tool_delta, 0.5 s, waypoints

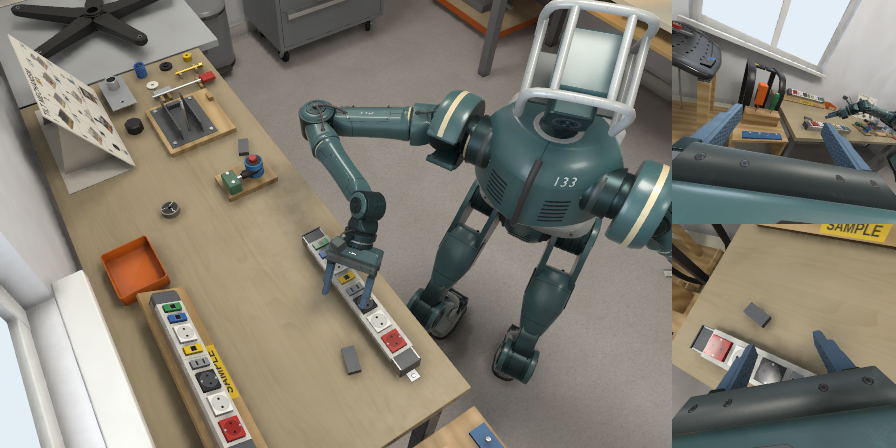R -2 1041 622, -24 78 -57, -91 1 41, 78. L 631 856 349, -98 7 -20, -21 -15 97, 110. Base. Camera 1893, -2 78 62, 100 2 0

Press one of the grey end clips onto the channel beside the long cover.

R537454551459492555500 L500500500500500500500 B500500500
